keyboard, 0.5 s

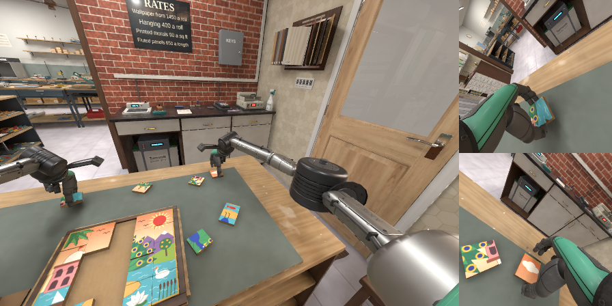R -44 423 623, 0 100 -1, -36 0 93, 73, tips 15 3 125, 24 90 126, 6 91 126, -10 40 66, -21 39 60. L -540 418 403, -13 99 -11, 64 -1 -77, 53, tips 15 -15 124, 23 -84 126, 6 -81 126, -10 -40 63, -21 -39 57. Base. Camera 468, 2 47 88, 100 -5 0

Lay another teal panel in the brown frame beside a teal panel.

L> d112 r10 s44 e35 x16 index 0 1 0 middle 0 2 0 ring 0 0 -3 little 0 0 -3
